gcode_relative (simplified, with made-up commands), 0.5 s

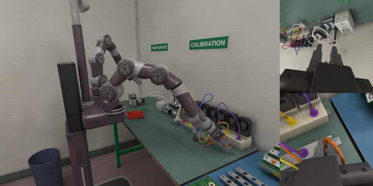R 543 -520 55, 68 -20 -70, -26 -97 2, 12. L 417 231 263, 54 -48 -69, 67 74 0, 23. Base. Camera -150 -1024 533, 40 88 -25, 91 -42 -5

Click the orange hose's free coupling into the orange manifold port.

T1 G91 G1 X-0.2 Y0.0 Z1.0 A0.2 B-0.5 C0.0 S22.6
T2 G91 G1 X4.8 Y5.6 Z-15.3
